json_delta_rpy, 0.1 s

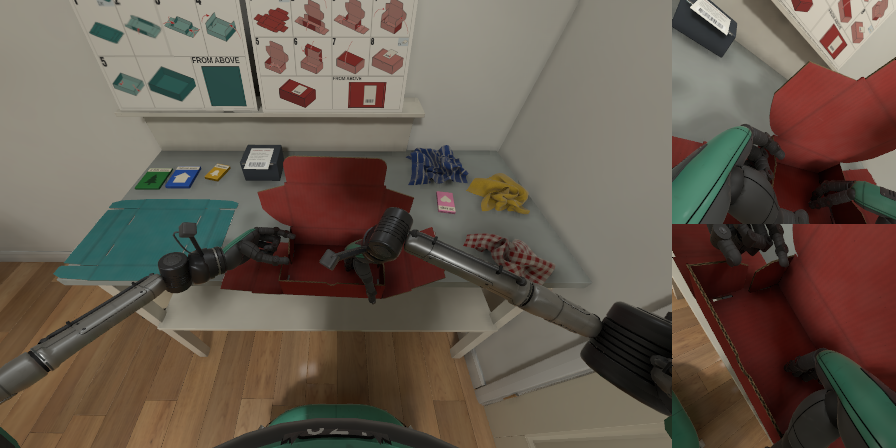R 396 -56 834, -26 -12 -96, 88 38 -29, 96, tips 16 -8 123, 21 104 125, 4 107 125, -13 107 121, -29 105 102. L 457 114 882, -7 -98 -20, -98 3 19, 44, tips 15 -6 124, 15 -88 126, 6 -44 74, -10 -40 66, -22 -39 60. Base. Head 0 45. Camera 105 0 1363, 66 0 -75, 0 -100 0

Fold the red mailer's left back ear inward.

{"left": {"position": {"x": 0.0, "y": -0.1, "z": -1.1}, "rotation": {"roll": -0.1, "pitch": -1.4, "yaw": -0.1}, "grip": 0.45}}
